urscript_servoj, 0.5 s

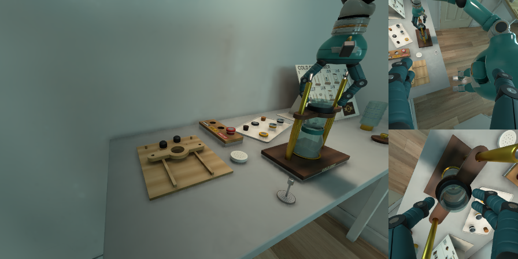R joints 78 68 -56 67 87 -93 -36, 564 -422 954, 2 1 -100, 62 78 2, 61, tips 0 -40 145, 12 39 146, -12 39 147. L joints 112 55 -29 77 -49 107 -100, 380 85 1381, -16 -67 -72, -98 5 17, 126, tips 0 75 145, 12 -74 147, -12 -74 147. Torso joints 467. Base. Head -9 24. Camera 199 -14 1051, 90 -14 -41, -15 -99 0
servoj([1.3684, 1.1947, -0.9761, 1.1644, 1.5206, -1.6188, -0.6357]) # right
rq_move(131) # right
set_thumb([0.000, -0.040, 0.145]) # right
set_index([0.012, 0.039, 0.146]) # right
set_middle([-0.012, 0.039, 0.147]) # right
servoj([1.9566, 0.9563, -0.4993, 1.3426, -0.8518, 1.8649, -1.7534]) # left
rq_move(0) # left
set_thumb([0.000, 0.075, 0.145]) # left
set_index([0.012, -0.074, 0.147]) # left
set_middle([-0.012, -0.074, 0.147]) # left
set_torso([0.467])
set_base([0.000, 0.000, 0.0000])
set_head([-0.1501, 0.4195])

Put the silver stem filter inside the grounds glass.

servoj([1.5029, 1.1091, -1.0213, 1.1280, 1.4565, -1.6666, -0.4483]) # right
rq_move(184) # right
set_thumb([0.000, -0.028, 0.144]) # right
set_index([0.012, 0.027, 0.146]) # right
set_middle([-0.012, 0.027, 0.146]) # right
servoj([1.9504, 0.9559, -0.5001, 1.3410, -0.8526, 1.8648, -1.7578]) # left
set_torso([0.468])
set_base([0.000, 0.000, 0.0001])
